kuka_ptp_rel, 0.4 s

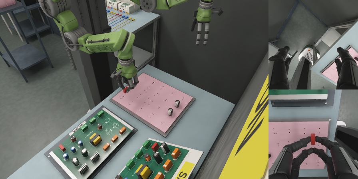R joints -8 -30 45 96 123 145 -53, 371 -153 72, 0 1 -100, -100 -7 0, 5, tips 18 -11 145, 18 10 146, -18 4 145, -18 -5 145. L joints 14 -16 76 58 105 165 -139, 472 295 191, 0 0 -100, 64 -77 0, 126, tips 18 74 147, 18 -74 147, -18 -74 147, -18 74 147. Torso joints 825. Base. Camera 828 -576 682, -49 50 -71, 73 68 -3

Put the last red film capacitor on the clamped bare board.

R: PTP_REL {A1 17.51, A2 2.81, A3 2.41, A4 -6.26, A5 1.69, A6 -2.16, A7 -15.83}
R: GRIP(0.0)
